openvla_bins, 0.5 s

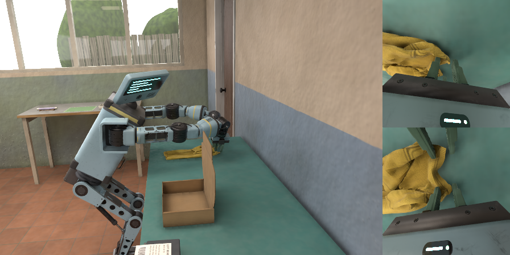R 180 149 1916, -8 83 55, 98 -2 18, 28. L 173 125 1998, 5 100 -5, 99 -4 16, 28. Base. Camera 693, -3 -96 -27

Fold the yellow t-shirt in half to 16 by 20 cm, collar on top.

128 136 130 128 128 128 66 128 135 130 128 128 128 66 128 128 128
